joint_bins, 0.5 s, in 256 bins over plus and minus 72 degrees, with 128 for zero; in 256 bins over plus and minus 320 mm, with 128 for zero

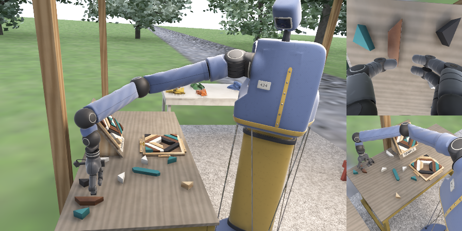R joints 60 57 -64 68 -85 -14 -119, 790 -634 900, -1 2 -100, -80 -60 0, 32, tips 0 -28 159, 15 27 160, -15 27 160. Torso joints 862. Base. Camera 1479 120 1659, -83 -44 -35, -49 87 6

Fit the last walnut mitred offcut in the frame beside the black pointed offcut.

141 122 105 114 138 139 128 54 128 128 128 128 128 128 128 128 128 128 128 128 128
